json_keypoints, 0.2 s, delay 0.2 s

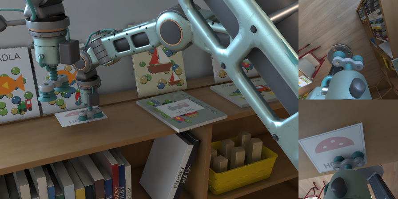R 707 -431 45, 0 -1 -100, -70 -71 1, 0. L 563 -37 298, 0 0 -100, 0 -100 0, 40. Camera 206 502 551, 29 -87 -39, -95 -32 0
{"right": {"points": [707.6, -429.3, 164.8, 714.1, -423.6, 44.7, 700.1, -437.9, 45.0]}, "left": {"points": [562.9, -36.7, 418.2, 563.0, -66.7, 298.2, 563.0, -6.7, 298.2]}}

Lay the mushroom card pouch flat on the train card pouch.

{"right": {"points": [698.4, -439.4, 165.3, 704.5, -433.8, 45.2, 690.5, -448.1, 45.5]}, "left": {"points": [563.8, -37.2, 417.7, 563.8, -67.1, 297.7, 563.8, -7.1, 297.7]}}
